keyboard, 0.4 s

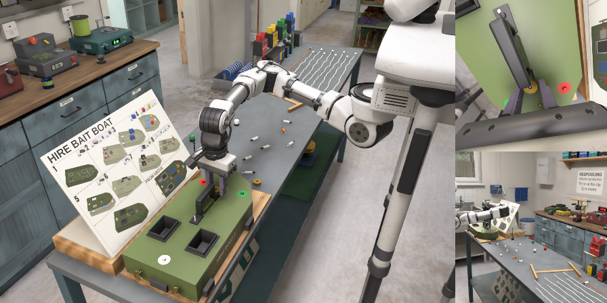R -45 689 862, 0 100 0, -84 0 54, 32. Base. Camera 790, -1 55 84, 100 2 0

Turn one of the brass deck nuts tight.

> a2 q39
